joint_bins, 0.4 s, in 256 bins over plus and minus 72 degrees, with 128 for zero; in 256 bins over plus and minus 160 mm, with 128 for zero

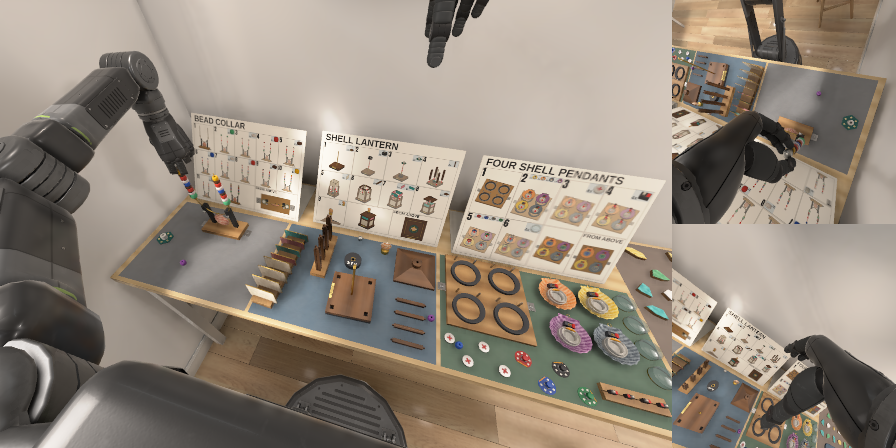R joints 128 14 -78 83 -91 102 -112, 437 -1 579, 0 0 -100, 100 0 0, 96, tips 15 -12 123, 21 106 124, 4 106 125, -13 107 122, -28 104 102. L joints 87 57 -75 47 85 -103 -138, 493 579 256, 30 40 -87, 53 69 50, 11, tips 16 -33 124, 25 -59 125, 7 -60 125, -10 -43 56, -22 -42 51. Torso joints 349. Base. Head 15 49. Camera 71 23 657, 63 17 -76, 25 -97 0

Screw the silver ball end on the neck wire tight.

128 128 128 128 128 128 128 255 128 128 128 128 128 128 128 128 128 128 128 128 128 128 128 128 120 136 110 123 135 204 45 128 129 128 128 126 128 128 126 128 128 128 128 128 128 128 128 128 128 128 128 128
